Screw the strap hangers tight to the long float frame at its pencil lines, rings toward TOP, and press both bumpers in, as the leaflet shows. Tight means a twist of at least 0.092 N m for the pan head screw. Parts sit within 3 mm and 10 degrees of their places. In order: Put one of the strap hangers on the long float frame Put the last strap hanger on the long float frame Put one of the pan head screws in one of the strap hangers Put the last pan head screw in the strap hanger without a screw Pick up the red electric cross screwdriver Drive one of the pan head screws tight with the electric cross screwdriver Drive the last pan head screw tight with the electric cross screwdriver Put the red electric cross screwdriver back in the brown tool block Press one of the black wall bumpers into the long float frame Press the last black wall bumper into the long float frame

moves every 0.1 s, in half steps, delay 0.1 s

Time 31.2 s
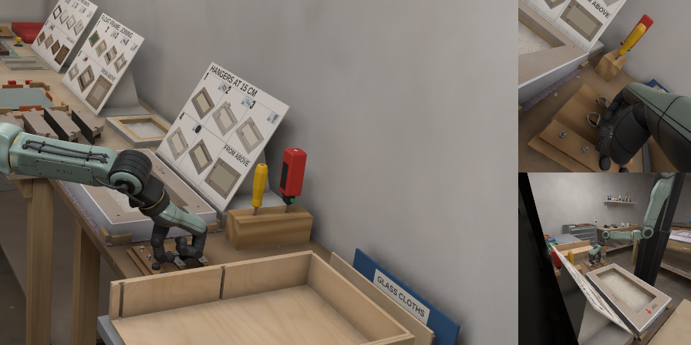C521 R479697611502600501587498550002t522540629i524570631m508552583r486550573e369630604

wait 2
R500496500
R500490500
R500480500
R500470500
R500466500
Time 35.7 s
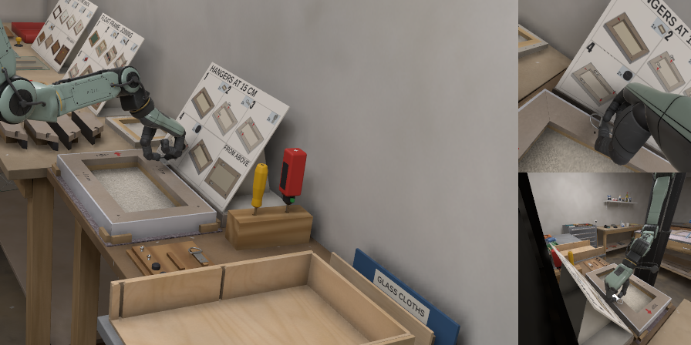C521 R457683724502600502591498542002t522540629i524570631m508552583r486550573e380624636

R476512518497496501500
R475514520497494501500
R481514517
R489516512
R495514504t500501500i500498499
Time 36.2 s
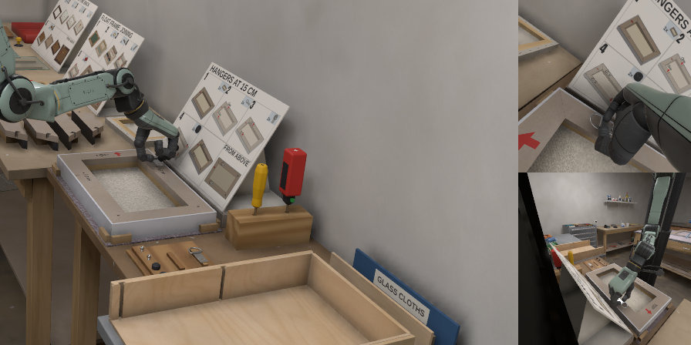C521 R451687728502600500589498545002t522540629i524570631m508552583r486550573e379623638

Ri500499500
R500502500t500499500i500501500
hold
Rt500499500i500502500
Rt500498500
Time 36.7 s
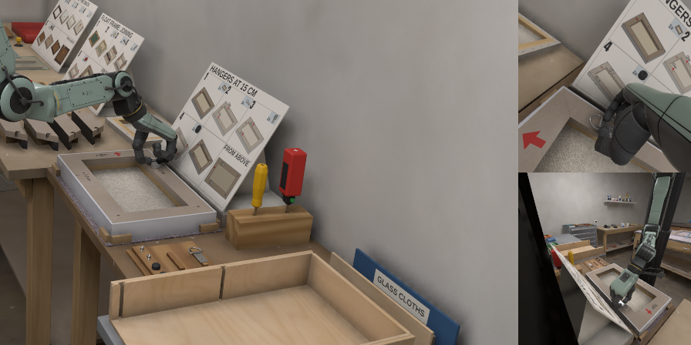C521 R451688728502600501589498545003t522539629i524571631m508552583r486550573e379623638

Rt500496500i499504500
Rt500497500i499505500
Rt500499500i499505501
hold
hold
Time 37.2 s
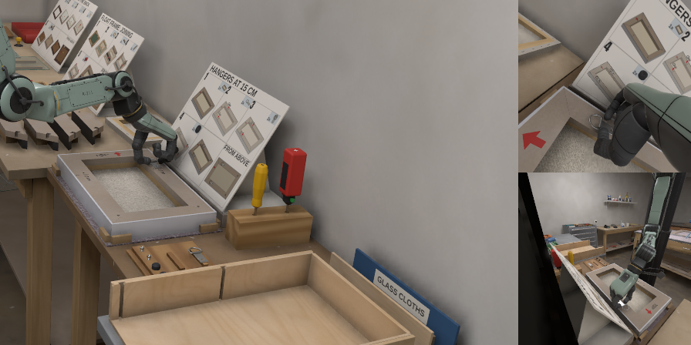C521 R451688728502600501589498545009t522536629i523576631m508552583r486550573e379623638

hold
R503488490502498497500
R507478476506498494500
R512478451509500492500i500500499m500500503r500499502
R518482428515500486500m500500505r500499504
R525488408518500480500i500499499m500500505r500499505
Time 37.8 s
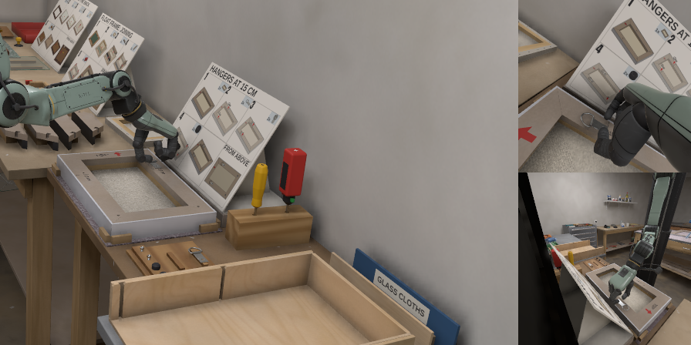C521 R453685723506600505589493546009t522536629i523577631m508552583r486549574e376626631

R528490399517500478500m500500503
R529492397516500477500m500500502r500500502
R529496397514500476500
R529498397509500475500r500500501
R529498397506500478500
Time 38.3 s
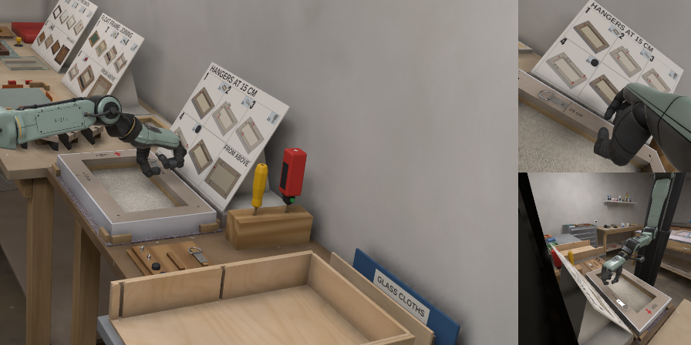C521 R462682697524595521585469543009t522536629i523576631m508552589r486548579e362631609

R531498398500500484500
R534496397494502490500
R534498400491502495500
R534498400489502499500
R534500400487502506500
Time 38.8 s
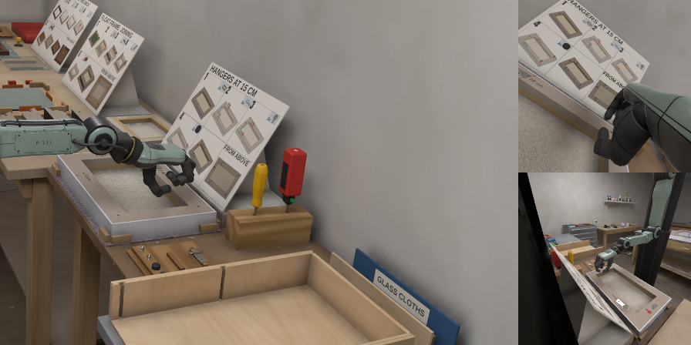C521 R472680669536591521580458544009t522536629i523576630m508552589r486548580e353631603

R536500401486500513500
R538498402486500517500
R539500400485500522500
R539502400487500523500
R537502404490500522500
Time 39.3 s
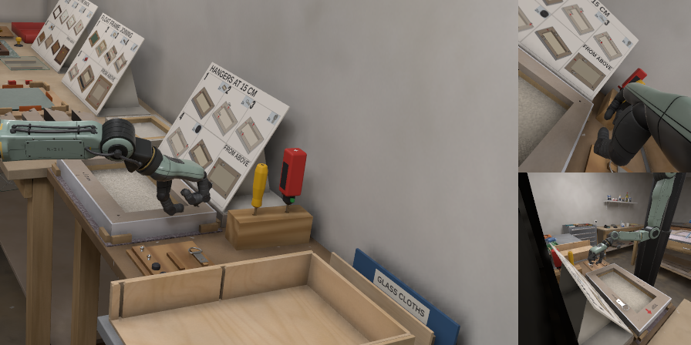C521 R482681641525596510584473548009t522536629i523576630m508552589r486548580e360631605

R533504415493500521500
R526504430495500518500
R520504449497500514500
R513504466497500510500
R507502483
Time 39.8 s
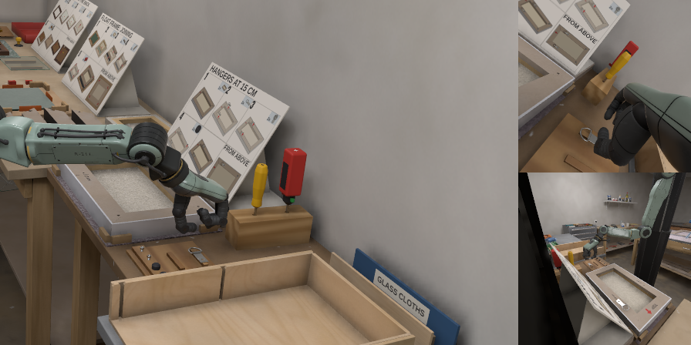C521 R490682620508600505586491550009t522536629i523576630m508552589r486548580e377629604

R503500495
hold
hold
R500500500
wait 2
R498514499
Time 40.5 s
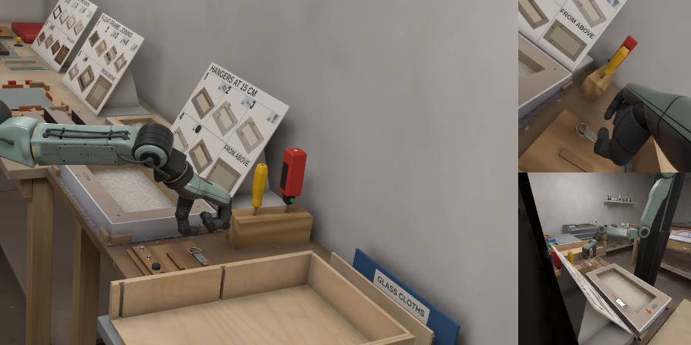C521 R491682618507600503586492550009t522536629i523576630m508552589r486548580e378629604

R498530499500502500500
R500542500
R500548500
R500544500502500501500
R500534500
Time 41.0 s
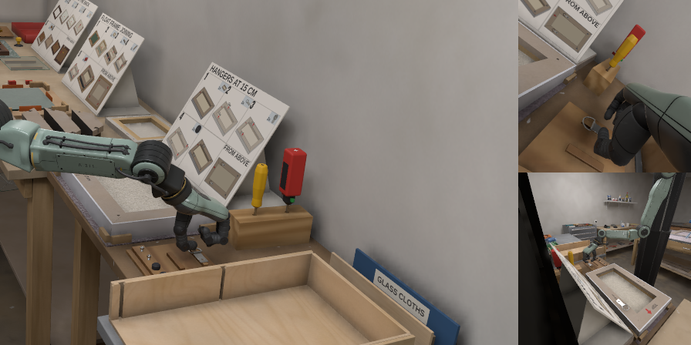C521 R491692618506600504587493549009t522536629i523576630m508552589r486548580e378629604

R500524500
R500516500
hold
hold
Rt500501500i500498500
Rt500504500i501495500
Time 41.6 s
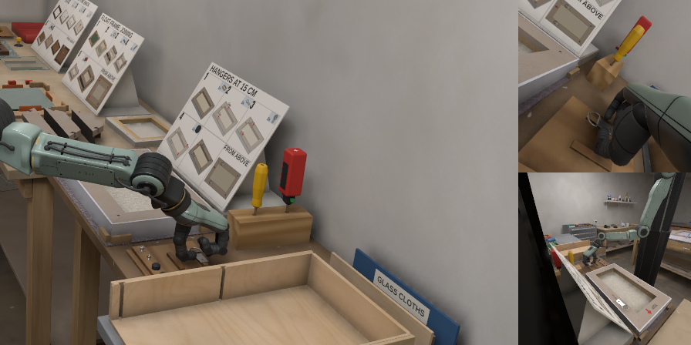C521 R491697618506600504587493549009t522536629i523576630m508552589r486548580e379629603

hold
Rt500503500i501495500
Rt500502500i500495500
Rt500497500i500499500
R498502499t500499499i500498499m500500498r500500498
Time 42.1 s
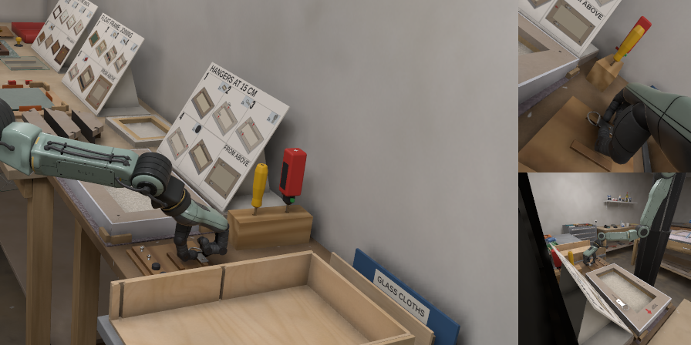C521 R491697618506600504587493549003t522540629i524571631m508552589r486548580e379629603

Ri500499498m500500497r500500496
Rt500503499i500497499m500500496
Rm500500496r500500497
Rr500501497
Rm500500498
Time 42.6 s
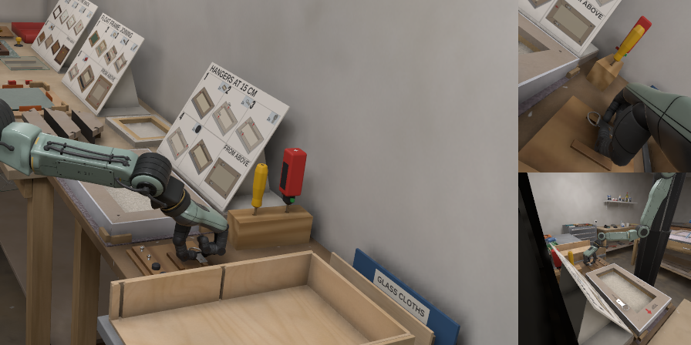C521 R491697618506600504587493549003t522539628i524570631m508552584r486549575e379629603

hold
hold
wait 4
R500500500
R500494500
R500484500
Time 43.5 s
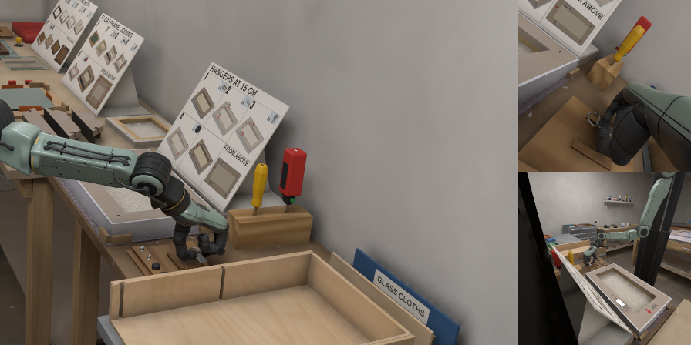C521 R491697618506600504587493549003t522539628i524570631m508552583r486549573e379629603

R502474501
R502468501
R500468500
R500474500
R500486500
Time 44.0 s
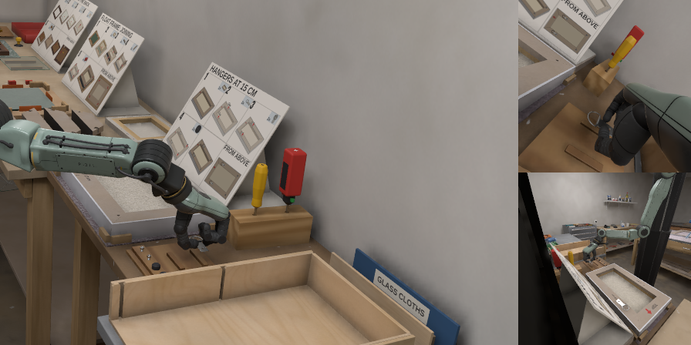C521 R491689618506600504587493549003t522539628i524570631m508552583r486549573e378629603

hold
hold
R488496514
R475490527
R463488541
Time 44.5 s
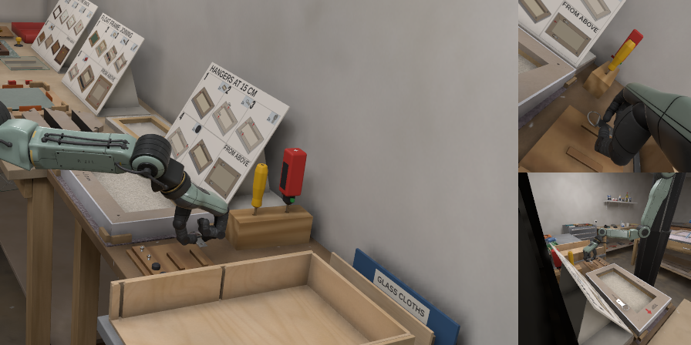C521 R489688620506600504587493549003t522539628i524570631m508552583r486549573e377629604

R453486554
R443488564
R437490570
R434492575
R433492577
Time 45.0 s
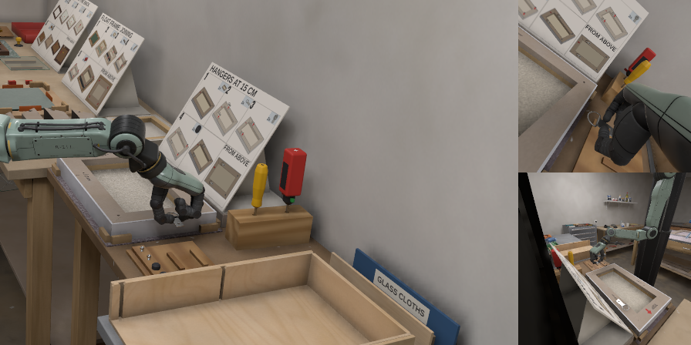C521 R472684638506600504587493549003t522539628i524570631m508552583r486549573e359631605

R432492574
R432494574500498500500
R434496575
R434496575
R434496575
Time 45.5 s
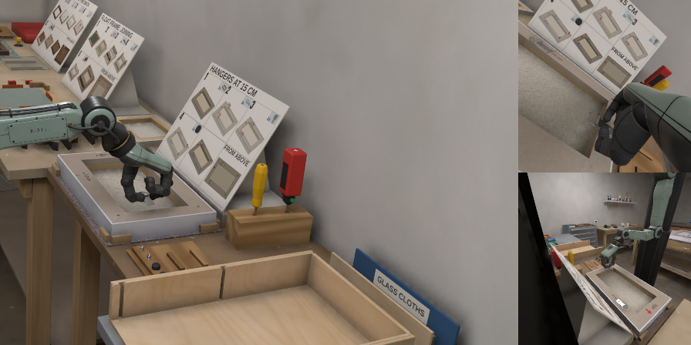C521 R455682656507600503587493549003t522539628i524570631m508552583r486549573e349630602

R433498577
R433500577
R434500575
R434500575
R434500575
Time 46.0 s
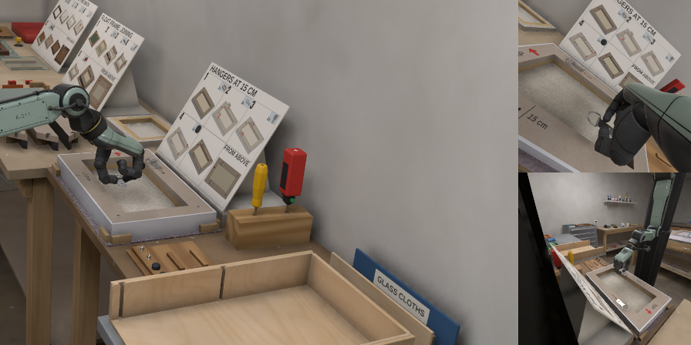C521 R435682676507600503587492549003t522539628i524570631m508552583r486549573e347630595

R434502575501498503500
R438504573
R445506563
R454506552
R467504537
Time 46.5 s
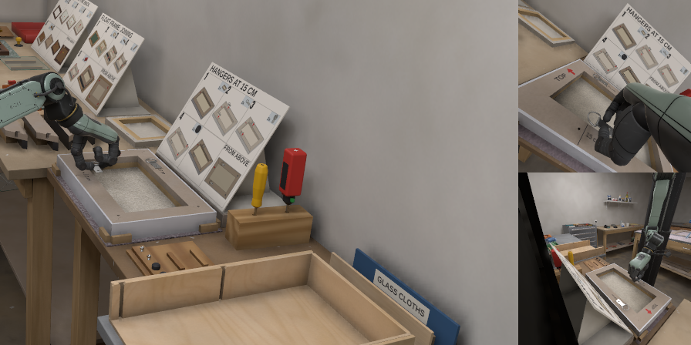C521 R418683695507600503586493550003t522539628i524570631m508552583r486549573e353630596

R479504525
R490502513
R495500504
hold
R500500500
